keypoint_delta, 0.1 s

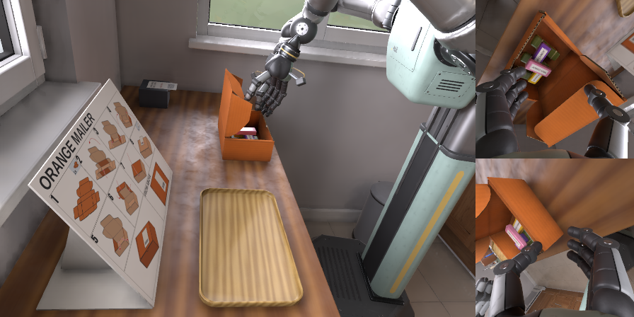R 145 464 1140, -27 83 -48, 47 55 69, 41, tips 0 -30 145, 23 28 147, 0 28 147, -23 28 146. L 113 355 949, -39 92 -5, -67 -32 -67, 96, tips 0 59 144, 23 -53 147, 0 -55 147, -23 -54 147. Base. Camera 1336, 6 52 85, 99 -12 0

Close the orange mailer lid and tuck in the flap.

R499506499510512513497494493t500508499i500499501m500500501r500500500 L512518495509503497476493508t500493501i500500500m500501500r500500500 B500500500
